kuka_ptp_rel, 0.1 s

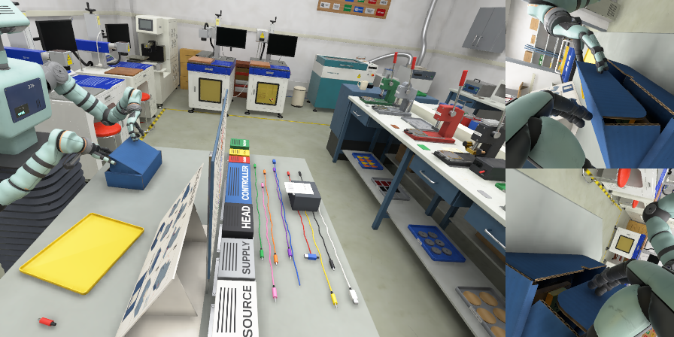R joints 19 25 -16 129 79 -91 -64, 427 -83 964, 79 22 -58, -39 91 -17, 77, tips 13 -5 105, 18 84 105, 4 85 105. L joints 34 26 -11 114 96 -101 -23, 469 96 989, 41 -17 -90, 6 99 -16, 76, tips 12 5 104, 18 -83 106, 4 -84 105. Torso joints 275. Base. Camera 921 -1039 1538, 7 86 -51, 99 -2 11

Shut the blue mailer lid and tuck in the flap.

R: PTP_REL {A1 -1.11, A2 -0.18, A3 0.33, A4 0.08, A5 -0.30, A6 1.18, A7 -2.17}
R: GRIP(76.1)
L: PTP_REL {A1 -0.50, A2 -0.13, A3 -0.12, A4 0.46, A5 -0.56, A6 0.19, A7 0.13}
L: GRIP(75.7)
